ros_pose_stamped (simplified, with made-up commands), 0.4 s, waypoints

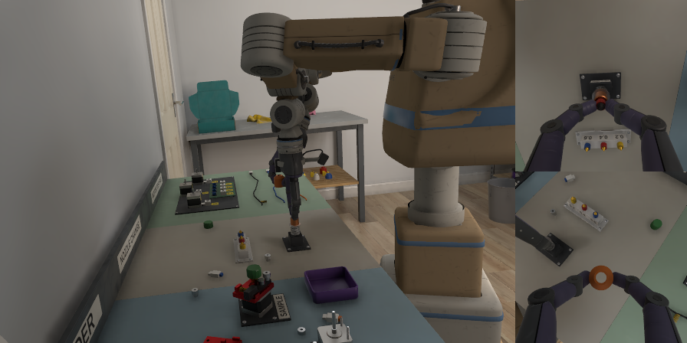R 388 -19 124, 28 41 -87, 81 -58 -1, 21, tips 0 -19 145, 0 18 145. L 332 110 83, 1 0 -100, -34 94 0, 8, tips 0 12 145, 0 -12 146. Base. Camera 153 1025 426, 26 -93 -25, -96 -25 -8
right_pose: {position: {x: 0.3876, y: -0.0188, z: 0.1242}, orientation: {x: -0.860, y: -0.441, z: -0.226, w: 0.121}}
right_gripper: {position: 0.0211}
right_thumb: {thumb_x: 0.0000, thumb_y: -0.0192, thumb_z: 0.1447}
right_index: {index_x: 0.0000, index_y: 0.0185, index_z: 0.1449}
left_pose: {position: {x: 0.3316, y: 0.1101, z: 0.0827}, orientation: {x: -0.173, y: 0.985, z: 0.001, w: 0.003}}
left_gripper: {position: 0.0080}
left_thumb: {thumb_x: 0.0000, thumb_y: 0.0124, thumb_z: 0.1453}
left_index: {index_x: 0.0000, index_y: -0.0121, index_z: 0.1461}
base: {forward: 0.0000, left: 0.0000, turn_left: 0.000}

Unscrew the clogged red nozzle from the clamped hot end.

right_pose: {position: {x: 0.3874, y: -0.0186, z: 0.1242}, orientation: {x: -0.860, y: -0.441, z: -0.227, w: 0.121}}
right_gripper: {position: 0.0065}
right_thumb: {thumb_x: 0.0000, thumb_y: 0.0144, thumb_z: 0.1264}
right_index: {index_x: 0.0000, index_y: -0.0319, index_z: 0.1053}
left_pose: {position: {x: 0.3303, y: 0.1105, z: 0.0826}, orientation: {x: -0.502, y: 0.865, z: -0.001, w: 0.005}}
left_gripper: {position: 0.0000}
left_thumb: {thumb_x: 0.0000, thumb_y: 0.0136, thumb_z: 0.1453}
left_index: {index_x: 0.0000, index_y: -0.0132, index_z: 0.1462}
base: {forward: 0.0000, left: 0.0001, turn_left: 0.000}
